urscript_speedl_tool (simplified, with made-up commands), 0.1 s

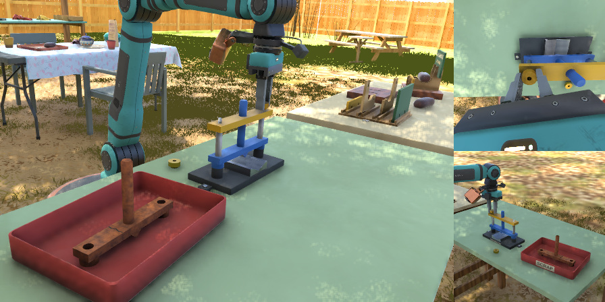R 99 217 935, 0 100 0, -42 -1 -91, 28. Base. Camera 372, 2 35 94, 100 -6 0

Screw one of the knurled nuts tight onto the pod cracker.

speedl(in_tool([0.000, 0.000, 0.000, 0.00, 0.00, 0.00]), a=5)
rq_move(255)
set_base([0.000, 0.000, 0.00])
